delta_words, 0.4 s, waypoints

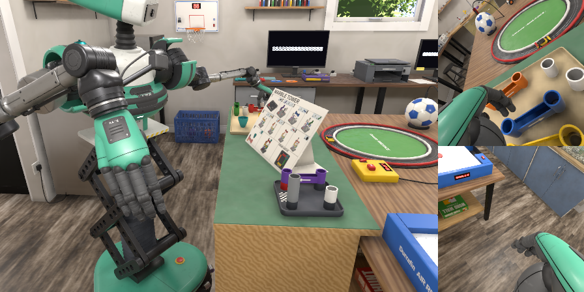R -121 266 466, 15 94 31, 37 24 -90, 96, tips 15 -12 123, 21 106 124, 4 106 125, -13 107 122, -28 104 102. L 266 465 1699, 1 100 0, -100 1 -10, 56, tips 15 -11 124, 23 -82 126, 6 -82 125, -10 -40 66, -21 -39 59. Base. Camera 1338, 0 38 92, 100 0 0

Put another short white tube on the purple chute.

R up 2 away 2 tipaway 0 L down 1 away 2 tipaway 0 open 1t500500500i500500500m500500500r500500500l500500500 B477533500
